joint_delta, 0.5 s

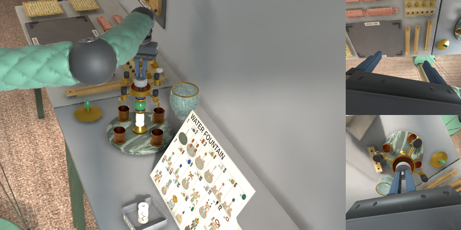R joints 106 20 -106 100 -77 77 -1, 733 78 283, 0 0 -100, -97 22 0, 12. L joints -30 87 58 115 100 -116 25, 518 636 478, 0 0 -100, 0 -100 0, 110. Torso joints 720. Base. Camera 631 -1426 1185, 12 80 -58, 99 -11 5

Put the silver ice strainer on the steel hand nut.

R490499494500490492503488 L500501500500500501500500 B500500500
